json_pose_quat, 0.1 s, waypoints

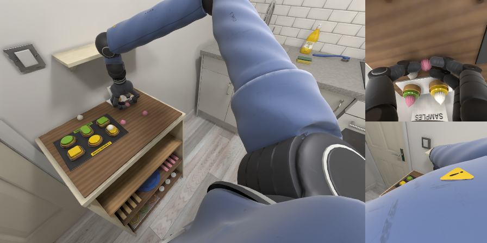R 846 -238 20, 21 -3 -98, 12 99 -1, 17, tips 0 -22 159, 15 17 160, -15 17 161. Base. Camera 120 -57 564, 54 -45 -71, -64 -77 0
{"arm": {"position": [0.846, -0.238, 0.020], "rotation": [0.106, 0.059, 0.993, -0.010], "gripper": 0.017, "thumb": [0.000, -0.022, 0.159], "index": [0.015, 0.017, 0.160], "middle": [-0.015, 0.017, 0.161]}, "base": [0.000, 0.000, 0.000]}

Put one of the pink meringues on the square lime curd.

{"arm": {"position": [0.845, -0.235, 0.032], "gripper": 0.002, "thumb": [0.000, -0.018, 0.157], "index": [0.015, 0.014, 0.159], "middle": [-0.015, 0.014, 0.159]}}
